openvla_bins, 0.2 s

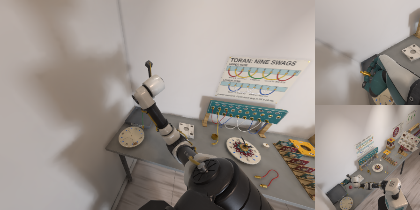R -103 -82 630, -78 11 62, 61 -10 79, 2, tips 18 34 106, 19 57 108, 7 45 63, -10 43 56, -22 42 51. Base. Head -45 35. Camera 717, 0 -82 -58

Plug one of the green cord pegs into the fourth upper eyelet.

117 123 126 122 114 123 1 128 129 128 128 126 128 128 128 128 128 128 128 128 128 128 128 128 128 128 128
